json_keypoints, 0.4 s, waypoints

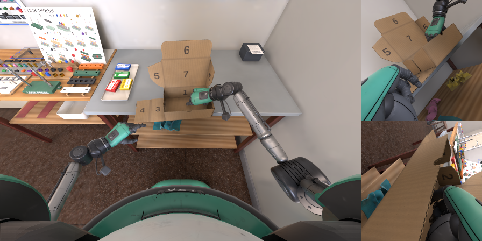R 529 -82 816, 49 2 -87, -4 100 0, 49, tips 14 3 124, 15 91 125, 6 43 74, -10 41 67, -21 39 59. L 369 195 792, 44 -44 -79, -57 54 -62, 49, tips 15 -3 124, 15 -91 125, 6 -44 74, -10 -40 66, -22 -39 60. Base. Head 0 52. Camera 113 1 1307, 54 0 -84, 0 -100 0
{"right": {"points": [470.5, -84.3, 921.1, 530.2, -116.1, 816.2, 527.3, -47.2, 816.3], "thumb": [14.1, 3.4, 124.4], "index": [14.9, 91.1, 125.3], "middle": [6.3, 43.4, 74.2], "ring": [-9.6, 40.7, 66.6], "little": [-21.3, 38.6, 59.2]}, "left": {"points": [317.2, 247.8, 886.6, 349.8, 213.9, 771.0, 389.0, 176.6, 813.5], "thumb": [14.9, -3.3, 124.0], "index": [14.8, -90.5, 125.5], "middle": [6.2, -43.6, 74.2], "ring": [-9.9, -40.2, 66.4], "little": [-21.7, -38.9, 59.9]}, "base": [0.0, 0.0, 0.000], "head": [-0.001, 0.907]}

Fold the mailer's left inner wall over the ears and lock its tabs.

{"right": {"points": [472.7, -85.5, 908.7, 530.2, -111.0, 803.0, 527.7, -56.9, 802.5], "thumb": [19.6, 9.8, 124.4], "index": [18.9, 80.1, 126.3], "middle": [6.3, 43.4, 74.3], "ring": [-10.5, 40.4, 66.5], "little": [-21.1, 38.6, 59.2]}, "left": {"points": [328.9, 264.3, 824.4, 373.7, 221.0, 716.2, 409.3, 188.8, 765.9], "thumb": [14.9, -3.2, 123.9], "middle": [6.2, -43.6, 74.3], "ring": [-9.9, -40.2, 66.5], "little": [-21.3, -38.8, 59.2]}, "base": [0.0, -0.1, 0.000], "head": [-0.003, 0.905]}
